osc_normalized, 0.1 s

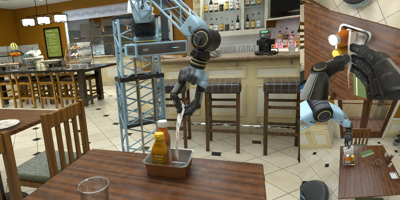R 766 -174 265, -26 -24 -94, 48 81 -34, 0, tips 0 -11 175, 30 6 177, 0 9 178, -30 6 177. Camera 1626 -689 531, -89 39 -22, 42 91 -7

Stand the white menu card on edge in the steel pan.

[0.009, 0.002, -0.072, 0.006, -0.005, -0.010, 1.00, 0.000, 0.000, 0.000, 0.000, 0.000, 0.000, 0.000, 0.000, 0.000, 0.000, 0.000, 0.000]
